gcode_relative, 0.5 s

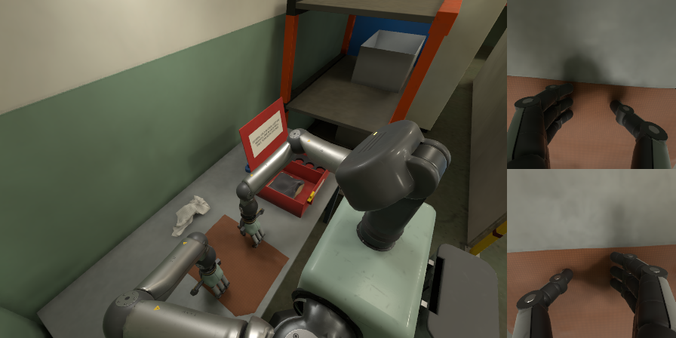R 462 -138 19, -2 0 -100, -100 1 2, 56, tips 0 -38 145, 23 36 147, 0 36 147, -23 36 147. L 458 118 19, -1 0 -100, 100 -3 -1, 56, tips 0 38 144, 23 -35 146, 0 -36 146, -23 -36 146. Base. Camera 102 329 1016, 43 -59 -69, -82 -58 -1

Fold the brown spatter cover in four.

T1 G91 G1 X-0.6 Y-0.2 Z-3.2 A0.0 B0.0 C0.0 S56.6
T1 M100 (index) 0.0 -0.9 -0.3
T1 M100 (ring) 0.0 -0.2 -1.1
T2 G91 G1 X-0.3 Y0.5 Z-4.8 A0.0 B0.0 C0.0 S56.2
T2 M100 (thumb) 0.0 0.9 1.0
T2 M100 (index) 0.0 -1.3 0.8
